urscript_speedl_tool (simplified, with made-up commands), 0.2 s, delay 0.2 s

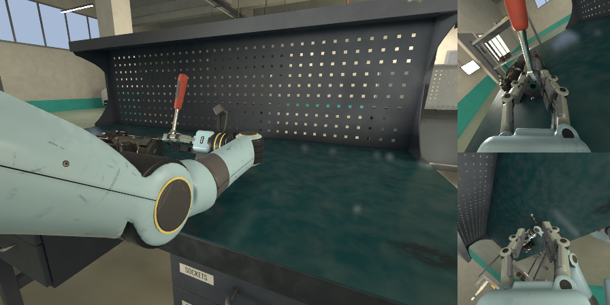R 291 -157 452, -24 87 43, 20 47 -86, 34. L -160 138 622, -90 1 44, 38 51 77, 25. Head 26 16. Camera 214, 0 27 96, 100 0 0

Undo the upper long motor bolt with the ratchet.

right: speedl(in_tool([0.000, 0.000, 0.000, 0.00, 0.00, 0.00]), a=5)
right: rq_move(172)
left: speedl(in_tool([-0.003, 0.001, -0.001, 0.04, -0.01, -1.55]), a=5)
left: rq_move(212)
set_head([0.00, 0.00])
